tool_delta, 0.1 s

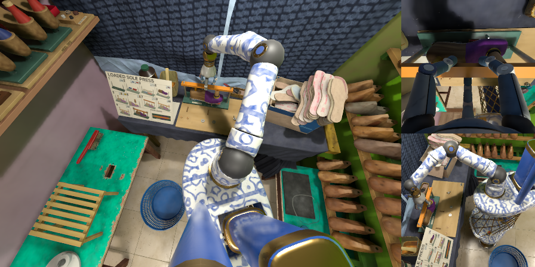R 42 656 629, -2 100 -5, 75 -1 -67, 43, tips 0 -32 150, 27 16 150, -22 12 147. Base. Head -15 66. Camera 1570, 0 91 41, 100 0 0

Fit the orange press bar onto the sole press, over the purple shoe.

R500499491500500500484t500506497i491502496m518489491 B500500500 E500500
